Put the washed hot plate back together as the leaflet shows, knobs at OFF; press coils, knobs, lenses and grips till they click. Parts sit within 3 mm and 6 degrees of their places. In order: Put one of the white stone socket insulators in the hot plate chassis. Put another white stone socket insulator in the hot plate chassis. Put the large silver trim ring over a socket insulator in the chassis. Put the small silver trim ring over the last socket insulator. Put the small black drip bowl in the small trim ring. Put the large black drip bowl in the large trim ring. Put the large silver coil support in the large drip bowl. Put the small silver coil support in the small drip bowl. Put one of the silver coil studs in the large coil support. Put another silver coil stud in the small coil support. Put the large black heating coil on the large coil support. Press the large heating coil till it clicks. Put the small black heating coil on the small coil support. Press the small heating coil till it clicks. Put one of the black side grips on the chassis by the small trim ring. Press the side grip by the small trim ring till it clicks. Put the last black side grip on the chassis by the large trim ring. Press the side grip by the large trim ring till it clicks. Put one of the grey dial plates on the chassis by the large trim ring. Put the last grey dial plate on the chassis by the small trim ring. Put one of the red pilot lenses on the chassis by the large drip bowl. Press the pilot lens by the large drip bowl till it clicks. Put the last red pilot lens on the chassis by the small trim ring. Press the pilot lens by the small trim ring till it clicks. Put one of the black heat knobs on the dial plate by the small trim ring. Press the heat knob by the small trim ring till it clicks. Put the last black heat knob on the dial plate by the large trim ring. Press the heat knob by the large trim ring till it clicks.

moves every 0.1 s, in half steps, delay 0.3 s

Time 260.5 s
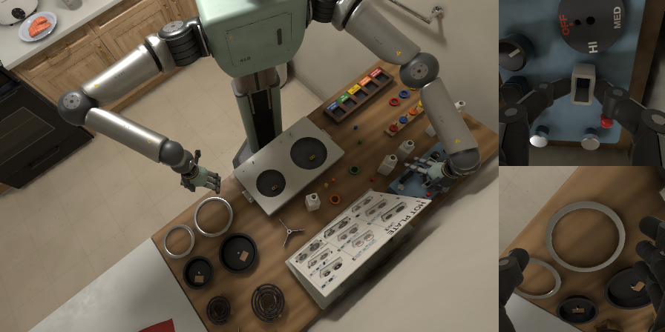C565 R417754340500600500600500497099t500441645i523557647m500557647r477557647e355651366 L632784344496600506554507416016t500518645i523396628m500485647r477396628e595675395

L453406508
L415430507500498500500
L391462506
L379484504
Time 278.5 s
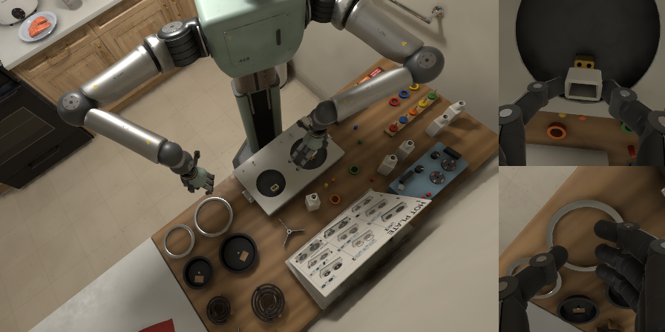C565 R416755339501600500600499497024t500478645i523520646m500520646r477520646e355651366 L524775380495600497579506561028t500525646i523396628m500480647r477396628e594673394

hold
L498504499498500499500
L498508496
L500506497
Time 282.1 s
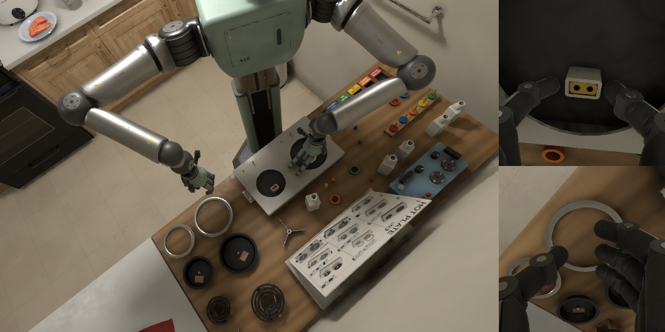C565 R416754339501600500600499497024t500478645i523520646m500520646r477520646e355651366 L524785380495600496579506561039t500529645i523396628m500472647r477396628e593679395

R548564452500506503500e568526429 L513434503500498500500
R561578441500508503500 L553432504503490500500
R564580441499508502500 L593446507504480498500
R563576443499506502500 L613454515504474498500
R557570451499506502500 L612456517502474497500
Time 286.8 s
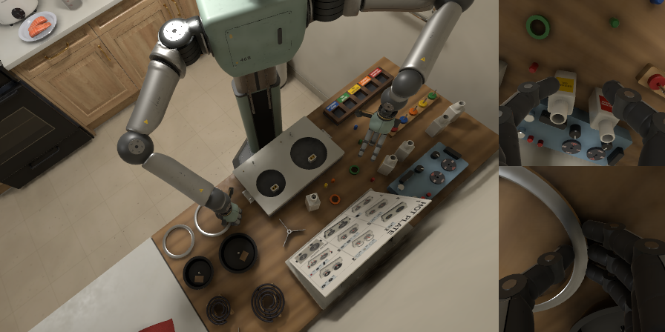C565 R437796318498600500599502487009t500486645i523510646m500512647r477509647e389673344 L581755384499600500544500590038t500528645i523396628m500472647r477396628e620657440

Rt500528483i500484493r500484492
Rm500483493
hold
R498498503 Lt500518500i500522514m500483500r500522514
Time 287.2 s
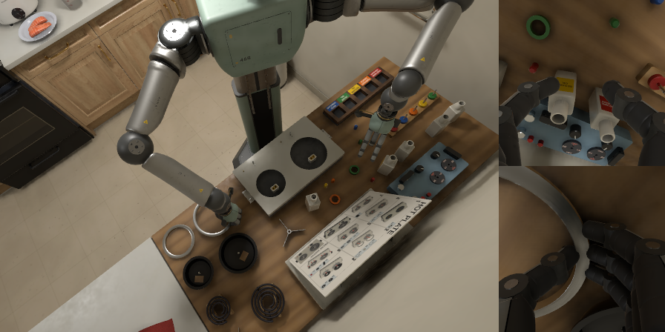C565 R437796318498600500599502487005t500489644i523509646m500512646r477509646e389673344 L581754384499600500544500590038t500528645i523396628m500472647r477396628e620657440

R498490503e507490495 Lt500519500i500556519r500556519
R499476502 Li500551516r500551516
R499446502 Lt500508500i500532505r500532505
R501420506500496500500 Li500514500r500514500
R518412522500480500500 Li500507499r500507499
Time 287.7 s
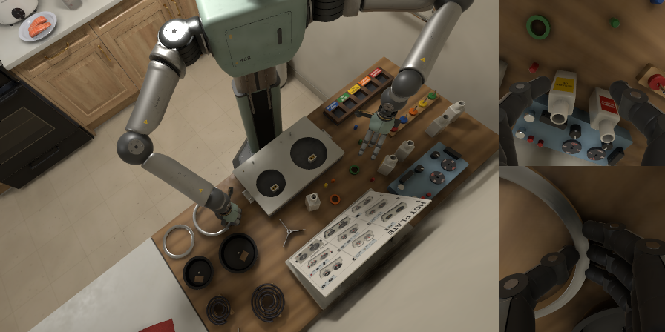C565 R437795318498600500599502487005t500489644i523509646m500512647r477509646e389673344 L581755384500600500544500590060t500539645i523420643m500461647r477420643e620657440

R537426544500464500500
R556452562500456500500e526470487
R570476576501452498500e549484480
R575488582503452500500t500527484i500484492m500482491
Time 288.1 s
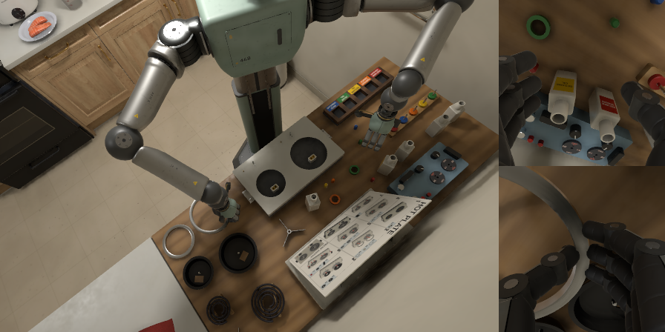C565 R440779321499600499600501497005t500489644i523509646m500512647r477509646e385662344 L580754384500600500544500590073t500546645i523454647m500455647r477454647e620657440

R575490582500454500500
R575488582500454500500
R574490584501454498500
R575490582501454498500
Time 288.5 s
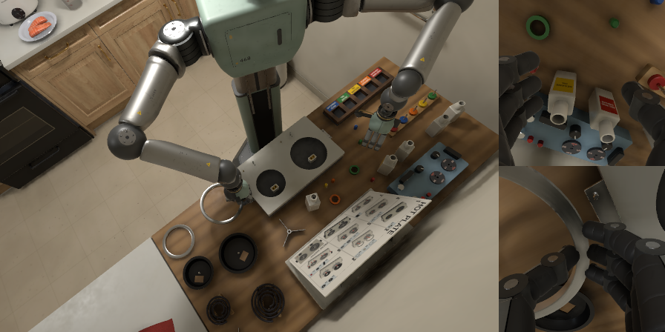C565 R455774337499600499595501532005t500489644i523509646m500512647r477509646e396660340 L581755384499600500544500590073t500546645i523455647m500455647r477455647e620657440

R574490581501454498500e591500488
R575490582501454498500e600496492
R575490582501454498500
R574490581501454498500
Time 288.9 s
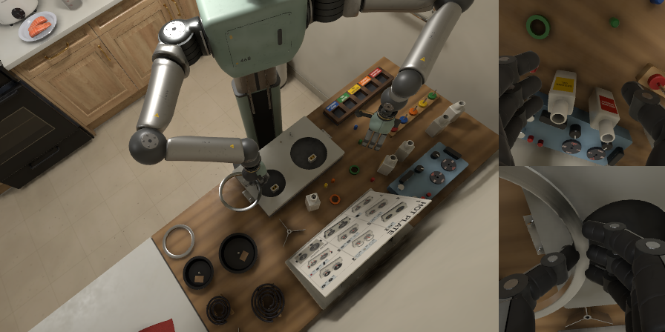C565 R469772352500600499581500559005t500489644i523509646m500512646r477509646e408661337 L581754384500600500544500590073t500546645i523455647m500455647r477455647e620657440

R574488584501452498500
R572488580501454498500
R574488581501454498500
R575488582500454500500e611496537
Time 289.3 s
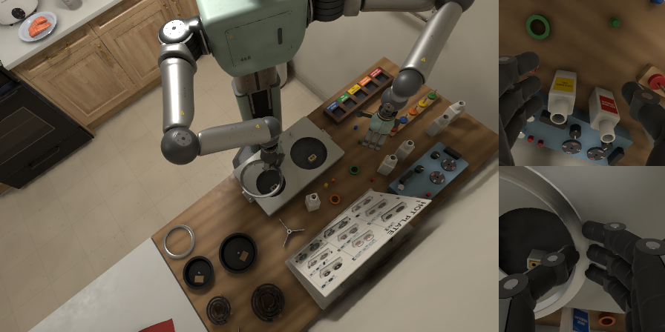C565 R486770370501600500556499583005t500489644i523509646m500512646r477509646e430662337 L581755384499600500544500590073t500546645i523455647m500455647r477455647e620657440

R574488581500454500500
R573490578501454498500
R569492574503456500500
R554510560501464498500
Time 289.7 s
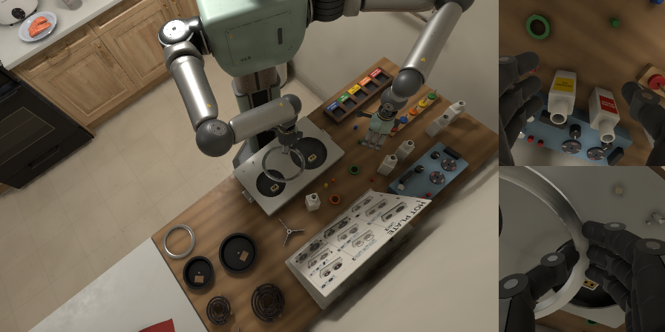C565 R505767390501600501519498598005t500489644i523509646m500512646r477509646e459662345 L581755384499600500544500590073t500546645i523455647m500455647r477455647e620657440

R533528539501476498500e541528532
R514524518500486500500e518528516
hold
hold
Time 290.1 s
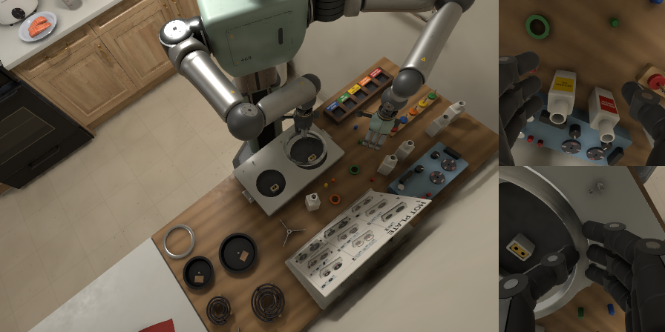C565 R519768404501600503490497599005t500489644i523509646m500512646r477509646e473665354 L581755384499600500544500590073t500546645i523455647m500455647r477455647e620657440

hold
R497506500507502501500
R498514496514502501500
R496516492517500501500t500527485
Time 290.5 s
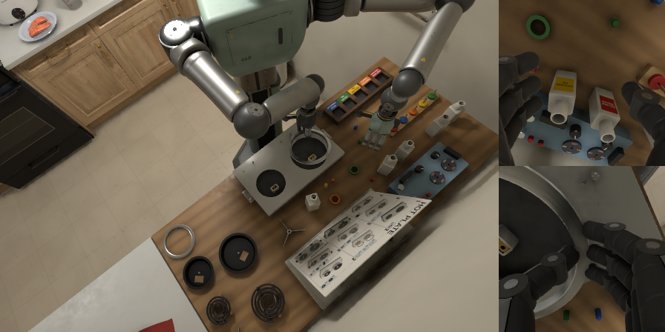C565 R520771405500600503486497599005t500489644i523509646m500512646r477509646e474667355 L581755384499600500544500590073t500546645i523455647m500455647r477455647e620657440

R495516493516500500500
R495510496510500500500
hold
hold
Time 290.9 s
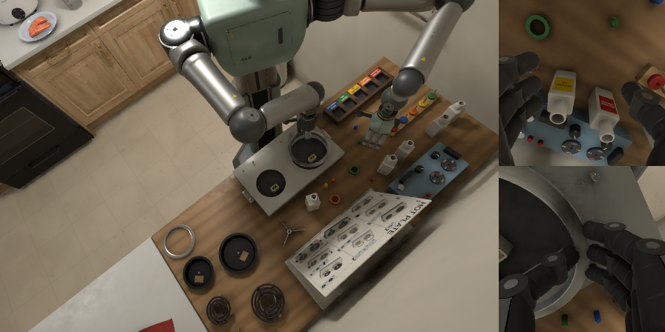C565 R520773404499599512487488598005t500489644i523509646m500512646r477509646e470669352 L581755384499600500544500590073t500546645i523455647m500455647r477455647e620657440

hold
R499500502
R500506500497500500500
R499510502
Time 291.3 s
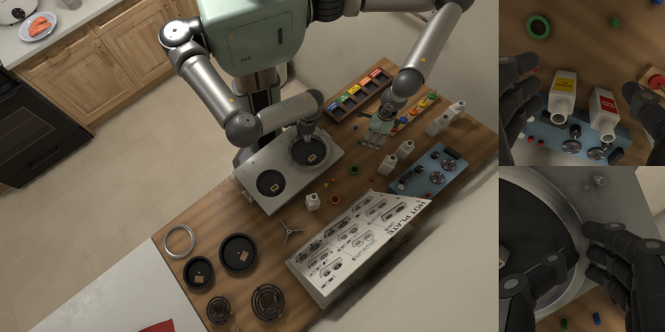C565 R519775404499599516487484598005t500488644i523509646m500511646r477509646e468671351 L581755384499600500544500590073t500546645i523455647m500455647r477455647e620657440

R499514502
R497514500
R497514500
R499508502
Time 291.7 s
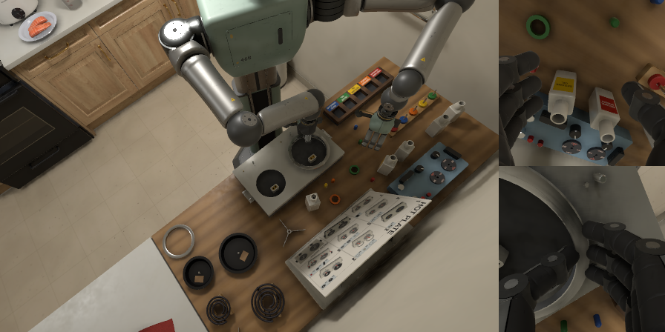C565 R520776404499599515487485598005t500488644i523509646m500511646r477509646e469672352 L581755384499600500544500590073t500546645i523455647m500455647r477455647e620657440

R498502503
hold
hold
R497498500
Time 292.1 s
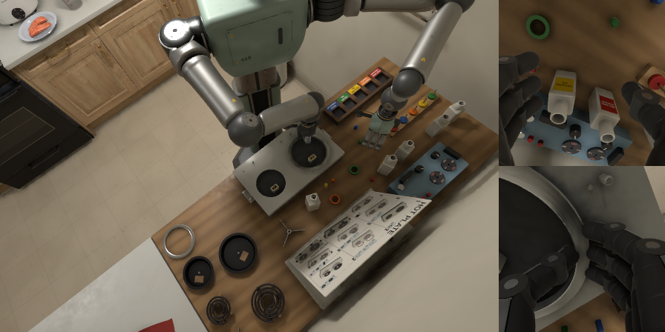C565 R520779404499599515487485598005t500488644i523509646m500511646r477509646e469674353 L581755384499600500544500590073t500546645i523455647m500455647r477455647e620657440

hold
hold
R496498499
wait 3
R499500502t500514494i500492496m500490496r500491496
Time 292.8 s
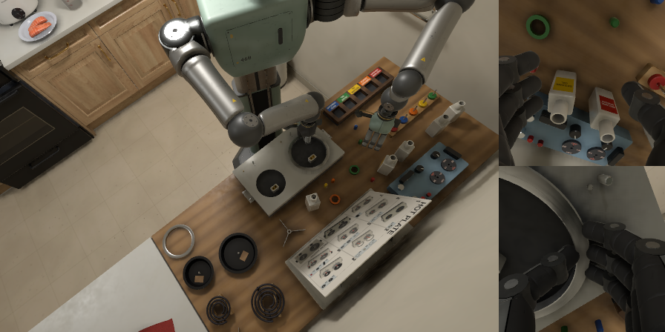C565 R520779403499599515487485598005t500488644i523509646m500511646r477509646e468674352 L581755384499600500544500590073t500546645i523455647m500455647r477455647e620657440

Rt500500501i500499500m500499500r500499500
Rt500499500i500501500m500501500r500501500
hold
Rt500500499i500501500m500501500r500501500
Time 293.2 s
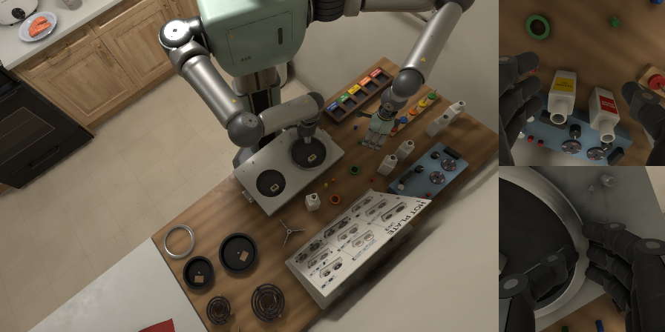C565 R520779403499599515487485598006t500488645i523509646m500512646r477509646e469674352 L581755384499600500544500590073t500546645i523455647m500455647r477455647e620657440

Rt500500499i500501500m500501500r500501500
Rt500496499i500505500m500505500r500506500
Rt500491500i500509500m500508500r500510500
Rt500492500i500509500m500506500
Rm500504500r500506500
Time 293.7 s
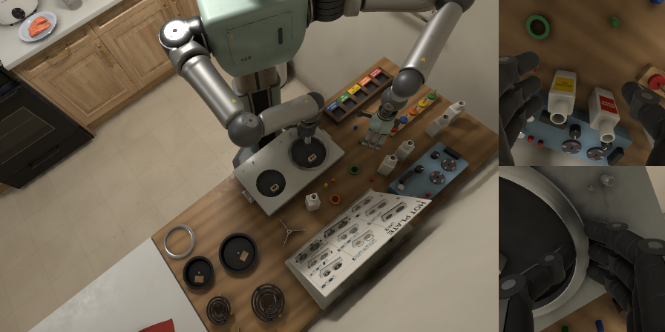C565 R520779403499599515487485598012t500485644i523512646m500515647r477512647e469674353 L581755384499600500544500590073t500546645i523455647m500455647r477455647e620657440

Rt500498500
hold
hold
hold
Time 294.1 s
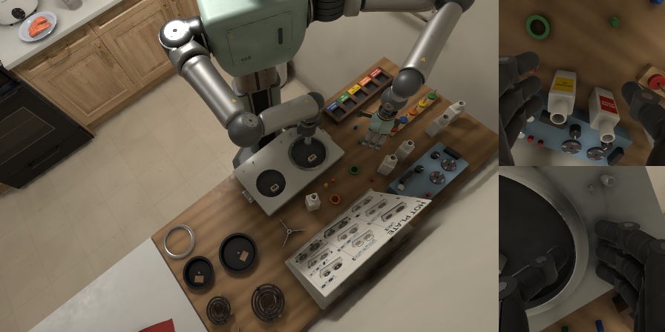C565 R520779403499599515487485598026t500478645i523521646m500521647r477521647e469674353 L581755384499600500544500590073t500546645i523455647m500455647r477455647e620657440

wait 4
R497492500
R497480500
R496478502
hold
R499496502
hold
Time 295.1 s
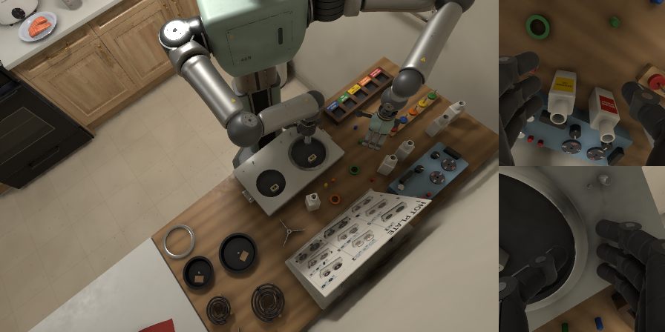C565 R520776403499599515487485598026t500478645i523521646m500521647r477521647e468672352 L581755384499600500544500590073t500546645i523455647m500455647r477455647e620657440

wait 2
R481460488500508500500
R459430471499518502500
R432452447498526503500
R410490429496532505500e412484456
